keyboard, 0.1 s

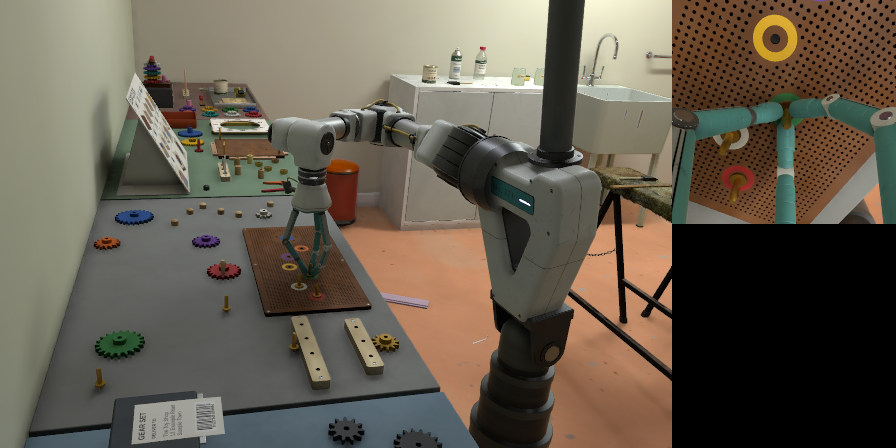R -23 600 1219, 2 100 -1, 97 -2 23, 7, tips 0 -8 199, 10 6 198, -8 6 198. Base. Camera 625, 2 37 93, 100 -6 0

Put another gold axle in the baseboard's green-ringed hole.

> r10 z9 thumb 0 -6 0 index 4 2 0 middle -5 2 0
